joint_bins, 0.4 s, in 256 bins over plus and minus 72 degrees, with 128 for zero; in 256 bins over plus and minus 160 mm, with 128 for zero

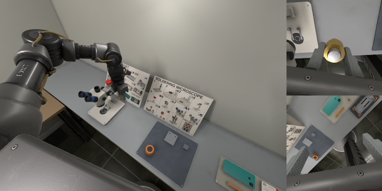R joints 158 52 -137 121 -83 38 -166, 390 -409 1369, 0 0 -100, -77 -64 0, 110. L joints 94 40 -111 95 -71 1 -66, 539 322 1070, 1 -1 -100, -51 -86 0, 36. Torso joints 932. Base. Head 20 48. Camera 124 27 1626, 63 23 -74, 34 -94 0

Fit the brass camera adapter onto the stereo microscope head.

128 128 128 128 128 128 128 255 143 140 116 119 127 140 107 62 128 128 128 128 128 128
